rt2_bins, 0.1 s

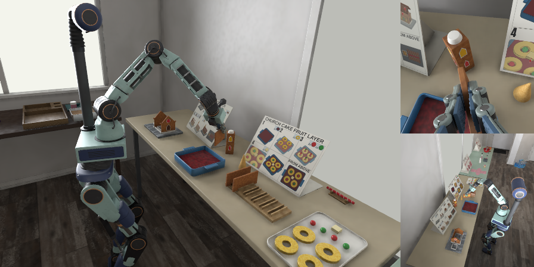R 613 -41 217, 48 45 -75, 70 -72 1, 7. Base. Camera 111 -1244 731, 28 88 -38, 96 -29 3

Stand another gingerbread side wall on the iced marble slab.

0 121 146 130 128 129 137 254 128 128 128
